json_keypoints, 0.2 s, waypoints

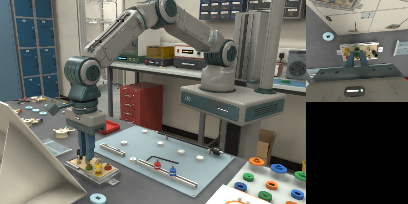R 713 121 67, 1 0 -100, 29 -96 0, 17. Camera 922 724 385, -56 -79 -27, -82 57 2
{"arm": {"points": [712.7, 121.6, 187.5, 708.1, 138.9, 67.4, 718.7, 103.9, 67.5]}}

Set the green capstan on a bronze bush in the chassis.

{"arm": {"points": [713.0, 121.6, 184.3, 710.6, 131.0, 64.3, 716.4, 111.9, 64.4]}}
